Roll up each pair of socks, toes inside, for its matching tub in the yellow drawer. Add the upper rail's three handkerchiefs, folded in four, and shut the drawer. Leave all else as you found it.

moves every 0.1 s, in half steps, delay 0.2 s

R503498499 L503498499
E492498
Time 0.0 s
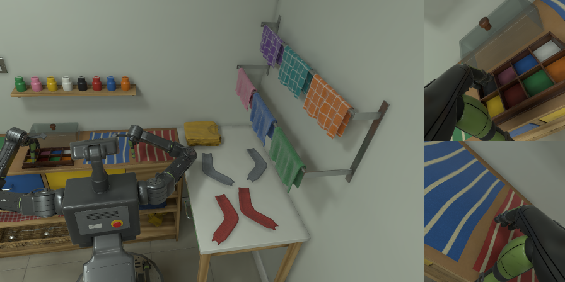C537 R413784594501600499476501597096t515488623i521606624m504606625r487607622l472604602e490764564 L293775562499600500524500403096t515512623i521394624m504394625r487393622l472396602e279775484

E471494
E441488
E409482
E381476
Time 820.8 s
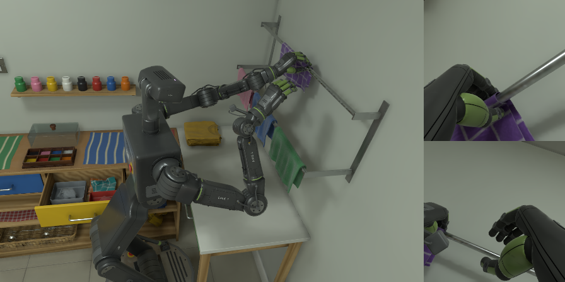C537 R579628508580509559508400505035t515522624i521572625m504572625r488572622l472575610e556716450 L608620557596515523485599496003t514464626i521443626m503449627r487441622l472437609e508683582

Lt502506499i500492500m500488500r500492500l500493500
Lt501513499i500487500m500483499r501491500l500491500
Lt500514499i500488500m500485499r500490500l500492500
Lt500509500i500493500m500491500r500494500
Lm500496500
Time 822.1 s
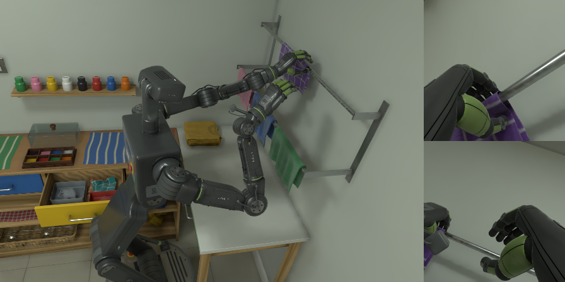C537 R579628508580509559508400505035t515522624i521572625m504572625r488572622l472575610e557716450 L608620557596515523485599496033t515478625i521429625m504429625r487429622l472427609e508683582

hold
hold
hold
hold
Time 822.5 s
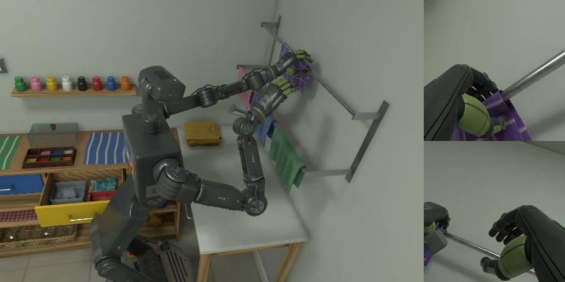C537 R579628508580509559508400505035t515522624i521572625m504572625r488572622l472575610e557716450 L608620557596515523485599496033t515478625i521429625m504429625r487429622l472427609e508683582

L494498498
L483494493t500501500i500499500m500499500r500499500l500499500
L469492488i500498500r500498500
R496496502 L455490491
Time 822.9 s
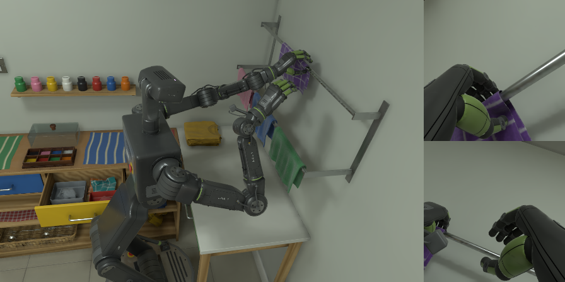C537 R579628508580509559508400505035t515522624i521572625m504572625r488572622l472575610e557716450 L607620557596515523485599496033t515478625i521429625m504429625r487429622l472427609e508683582

R497496508 L446488497l500499500
R502494521 L446486511
R506492533 L452488527
R508492542501504498500 L460490543499502502500e470494543
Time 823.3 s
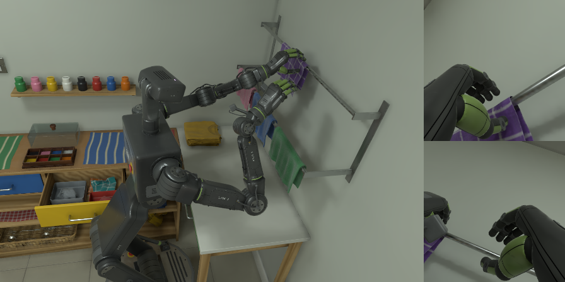C537 R579628509580509559508400505035t515522624i521572625m504572625r488572622l472575610e557715451 L598618555596515523485599496036t515478625i521428626m504428625r487427622l472425609e506683586

R509492547501508498500 L469490549498504506500e468490543
R509490550502510497500 L471490553498504510500
R508488547502510497500e496488534 L473490552498504513500
R510492546501510496500e501480516 L478492553498504513500
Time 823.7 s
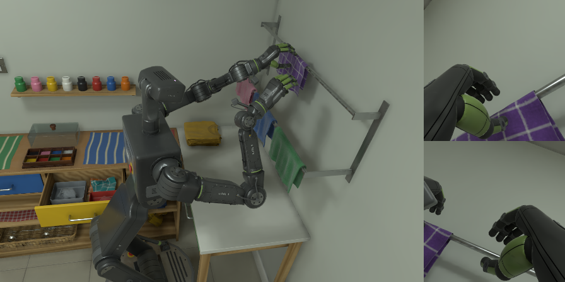C537 R582626518582508556507400505035t515522624i521572625m504572625r488572622l472575610e556714458 L591617564596518522482598496036t515478625i521427626m504428625r487427622l472425609e500683594

R509490543501512496500e502476514 L479490551498506513500
R509490543502512497500e503474514 L482490551498506513500
R509492543502510497500e501470516 L481488552496504512500
R508492542502508497500e502474511 L482490553496504512500
